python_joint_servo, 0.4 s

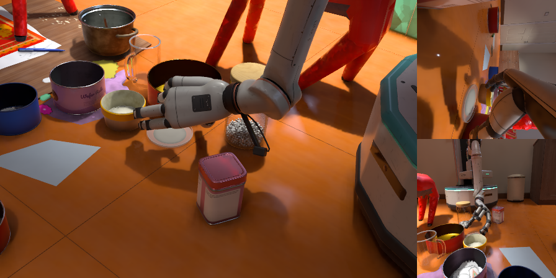R joints 24 82 90 27 -66 -44, 658 -340 53, 22 -76 -61, 97 21 9, 123, tips 22 -5 176, 34 138 178, 9 139 177, -14 57 94, -30 55 84. Torso joints 18. Camera 734 583 713, -14 -78 -61, -99 13 7
arm.servo_j([0.423, 1.424, 1.573, 0.465, -1.147, -0.772])
arm.gripper.move(0.123)
arm.move_thumb(0.022, -0.005, 0.176)
arm.move_index(0.034, 0.138, 0.178)
arm.move_middle(0.009, 0.139, 0.177)
arm.move_ring(-0.014, 0.057, 0.094)
arm.move_little(-0.030, 0.055, 0.084)
torso.move(0.018)

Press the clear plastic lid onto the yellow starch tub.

arm.servo_j([0.424, 1.519, 1.477, 0.463, -1.149, -0.772])
arm.move_index(0.034, 0.139, 0.178)
